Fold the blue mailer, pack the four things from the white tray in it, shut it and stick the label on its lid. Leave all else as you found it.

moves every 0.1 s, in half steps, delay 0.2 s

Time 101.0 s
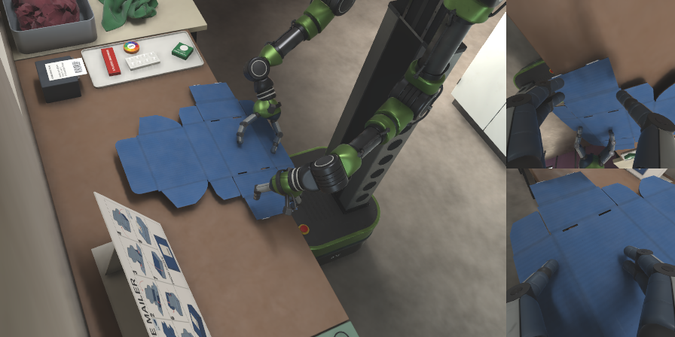C555 R545803485477559422404472507096t500443645i512555647m488556646e598723578 L553787425484596524401484500076t500547645i512454647m488454647e638723473

R498516501487502539500t500501501 L457502517558456506500
R494514501488502532500m500500501 L452526515530476504500
R494512501492502521500 L461532511
hold
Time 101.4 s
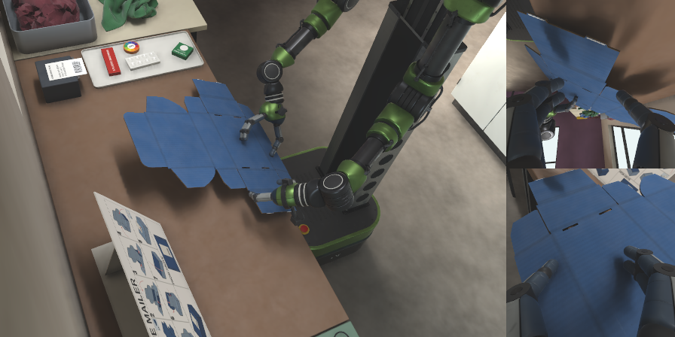C555 R546804485463542417415449512096t500443645i512555647m488556646e602723583 L547784430462572558412491454076t500547645i512454647m488454647e636723471

Rm500500501 L488510503
hold
R490510498503502501500
Rt500501500
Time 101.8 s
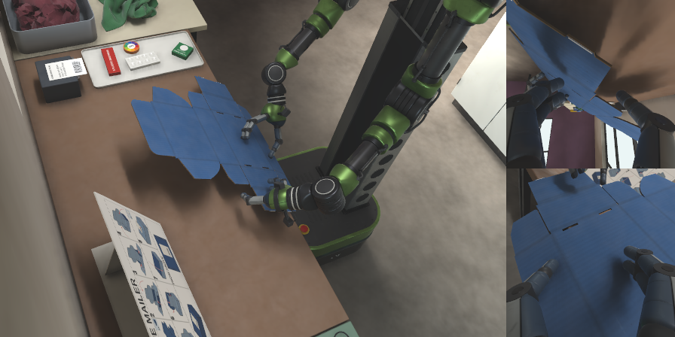C555 R546804486460536416420442514096t500443646i512555647m488556646e603722584 L543788432459569560414493450076t500547645i512454647m488454647e634723468

hold
hold
R488508499
hold
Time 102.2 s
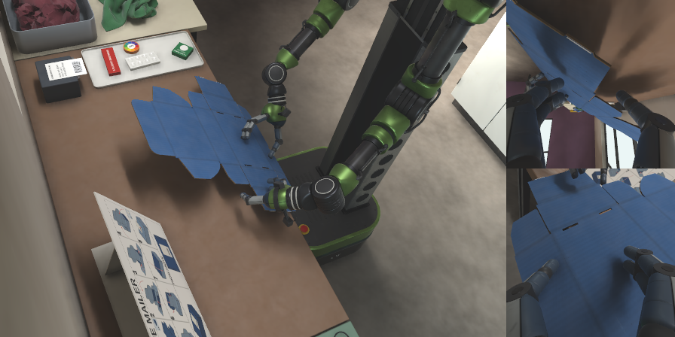C555 R546804486459536416420442514095t500443645i512555647m488556647e603722584 L542788432459569559414492450076t500547645i512454647m488454647e634723468

L496502500
L493504499
hold
hold
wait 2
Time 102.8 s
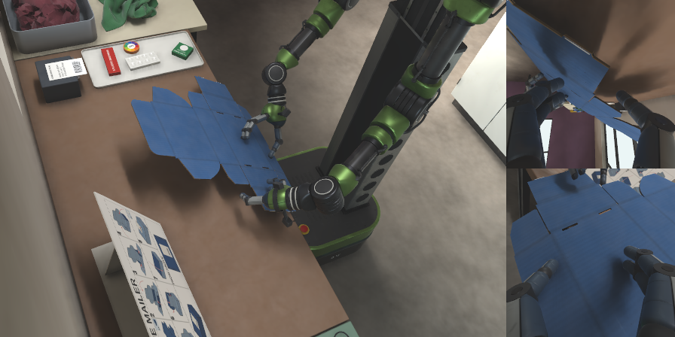C555 R546804486459536416420442514096t500443645i512555647m488555647e603722584 L542789432459569559414492450076t500547645i512454647m488454647e634723468

L489504518
L479506536
L473508552500498500500
L474504554
Rt500502501 L486496546502496504500
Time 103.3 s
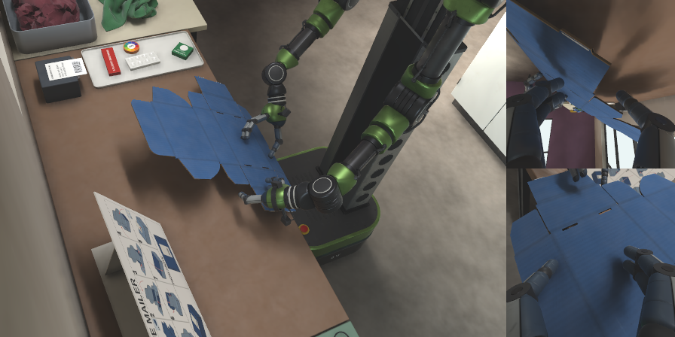C555 R546804486459536416420442514096t500443645i512555647m488555647e603722584 L541789434459569559414493450076t500547645i512454647m488454647e634723469

L500482533502496505500
L513466525503496507500
L521456521
Rt500502500 L520456524502498504500
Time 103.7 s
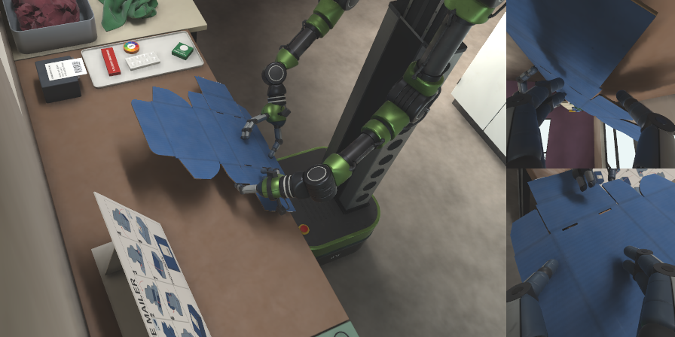C555 R546804486459536416420442514096t500443646i512555647m488555647e603722584 L538789441457569559415492448076t500547645i512454647m488454647e637723472

Rm500501500 L510464526
L487484534
L464504541
L448522546
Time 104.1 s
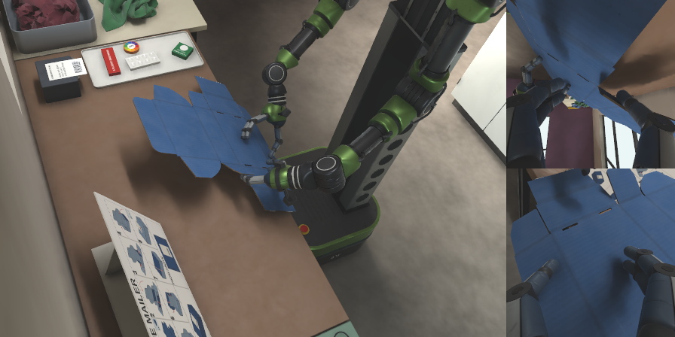C555 R546804486459536416420442514096t500443646i512555647m488555647e603722584 L542782445455567559416490447077t500548645i512454647m488454647e643723477

L443530548
L448536546
L457540541
Rm500499500 L468538536
